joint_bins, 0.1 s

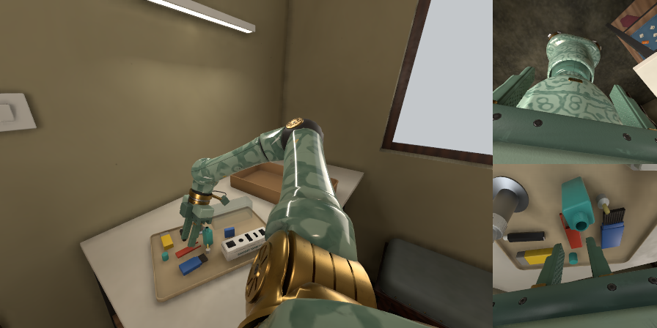R joints 40 111 -50 101 146 -62 -53, 407 -531 47, 23 30 -92, -78 63 1, 33. L joints 144 21 -92 120 164 -98 126, 324 35 236, -12 -1 -99, 0 -100 1, 110. Torso joints 179. Base. Head -81 21. Camera 156 -92 470, 15 -92 -36, -99 -16 0

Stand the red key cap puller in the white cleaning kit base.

127 128 128 129 127 129 129 76 128 128 128 128 128 128 128 255 128 128 128 128 128 128
